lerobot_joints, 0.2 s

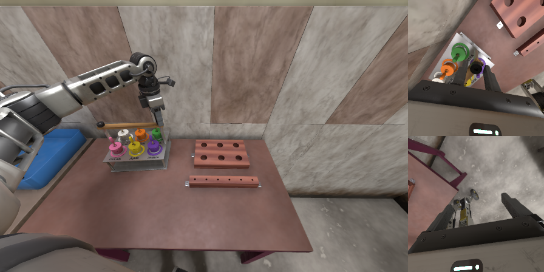R joints 106 101 -94 129 -85 101 -131, 270 -400 1053, 0 0 -100, -34 -94 0, 110. L joints 77 53 -70 84 -99 98 166, 502 326 1009, 0 0 -100, -68 -73 0, 35. Torso joints 462. Base. Camera 120 23 1341, 70 21 -68, 28 -96 0
{"right_j1.pos": 106.4, "right_j2.pos": 101.5, "right_j3.pos": -94.2, "right_j4.pos": 129.4, "right_j5.pos": -84.9, "right_j6.pos": 101.0, "right_j7.pos": -131.5, "right_grip.pos": 100, "left_j1.pos": 77.0, "left_j2.pos": 52.7, "left_j3.pos": -70.1, "left_j4.pos": 83.7, "left_j5.pos": -98.9, "left_j6.pos": 98.3, "left_j7.pos": 165.8, "left_grip.pos": 32, "t1.pos": 462.4, "forward.pos": 0.0, "left.pos": 0.0, "turn_left.pos": 0.0}

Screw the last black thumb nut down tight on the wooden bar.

{"right_j1.pos": 106.4, "right_j2.pos": 101.5, "right_j3.pos": -94.2, "right_j4.pos": 129.4, "right_j5.pos": -84.9, "right_j6.pos": 101.0, "right_j7.pos": -131.5, "right_grip.pos": 100, "left_j1.pos": 77.0, "left_j2.pos": 52.7, "left_j3.pos": -70.1, "left_j4.pos": 83.6, "left_j5.pos": -98.9, "left_j6.pos": 98.3, "left_j7.pos": 165.8, "left_grip.pos": 32, "t1.pos": 462.4, "forward.pos": 0.0, "left.pos": 0.0, "turn_left.pos": 0.0}
